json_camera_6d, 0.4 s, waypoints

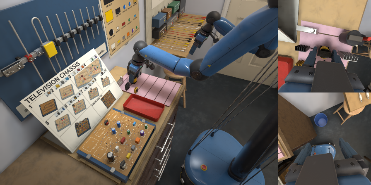R 371 -289 1133, -18 57 80, 64 -55 53, 94. L -34 -90 1045, -19 62 76, 47 -63 62, 50. Base. Camera 707, -4 -72 -69
{"right": {"position": [0.371, -0.289, 1.133], "rotation": [-0.745, -0.613, 0.262, 0.641, -0.550, 0.535], "gripper": 0.094}, "left": {"position": [-0.034, -0.090, 1.045], "rotation": [-0.862, -0.476, 0.173, 0.471, -0.625, 0.622], "gripper": 0.050}, "base": [0.000, 0.000, 0.000]}

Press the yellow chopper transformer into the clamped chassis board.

{"right": {"position": [0.372, -0.288, 1.133], "rotation": [-0.745, -0.613, 0.262, 0.641, -0.550, 0.535], "gripper": 0.094}, "left": {"position": [-0.034, -0.091, 1.044], "rotation": [-0.862, -0.477, 0.173, 0.471, -0.625, 0.622], "gripper": 0.030}, "base": [0.000, 0.000, 0.000]}
